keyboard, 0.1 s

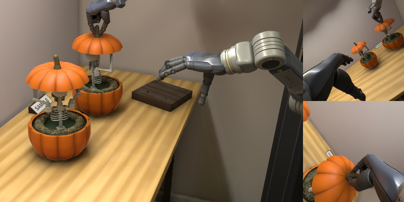R -170 426 1454, -6 96 26, -100 -8 5, 3, tips 15 32 124, 16 55 126, 6 45 63, -10 42 56, -22 42 51. L 105 420 976, -40 90 16, 83 43 -35, 96, tips 15 12 123, 21 -106 124, 4 -106 125, -13 -107 122, -28 -104 102. Base. Camera 737, 2 43 90, 100 -6 0

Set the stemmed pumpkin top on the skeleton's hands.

R> d1 f1 w1 x3
